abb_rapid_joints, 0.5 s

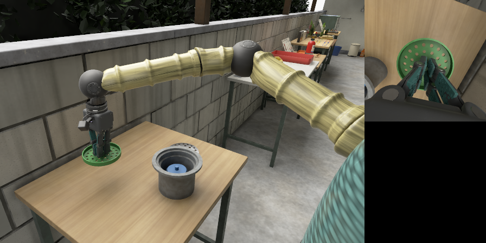R joints 106 18 72 81 -73 -79 -40, 836 37 153, 1 1 -100, 99 15 1, 6. Torso joints 559. Camera 163 380 622, 60 -67 -44, -73 -68 4
MoveAbsJ [106.1,18.5,72.0,81.2,-73.1,-79.3,-39.6], vmax, fine, tool0;
g_MoveTo 6.2;
Set_torso [559.2];

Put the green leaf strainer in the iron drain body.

MoveAbsJ [110.1,32.3,72.0,101.2,-74.4,-80.0,-42.5], vmax, fine, tool0;
g_MoveTo 0.0;
Set_torso [560.3];
